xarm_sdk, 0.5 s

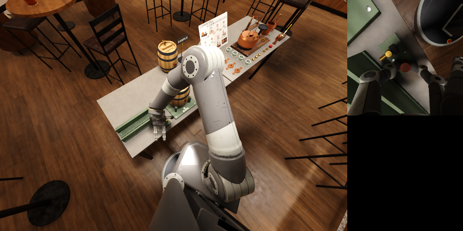R 229 425 40, 0 0 -100, -88 -48 0, 22, tips 0 -23 175, 30 119 162, 0 22 177, -30 120 161. Base. Camera -7 185 917, 37 20 -91, 47 -88 0
arm.set_servo_cartesian([228.7, 425.0, 40.1, 179.8, 0.0, -61.4])
arm.set_gripper_position(124)
arm.move_thumb(0.0, -23.4, 175.1)
arm.move_index(30.3, 119.1, 161.8)
arm.move_middle(0.0, 22.2, 177.4)
arm.move_ring(-30.3, 120.1, 161.1)
base.move(0.0, 0.0, 0.0)

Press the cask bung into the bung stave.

arm.set_servo_cartesian([237.8, 413.0, 78.7, 181.6, 5.3, -63.7])
arm.set_gripper_position(41)
arm.move_thumb(0.0, 13.6, 156.1)
arm.move_index(30.3, 104.5, 171.8)
arm.move_middle(0.0, -30.8, 143.4)
arm.move_ring(-30.3, 105.0, 171.4)
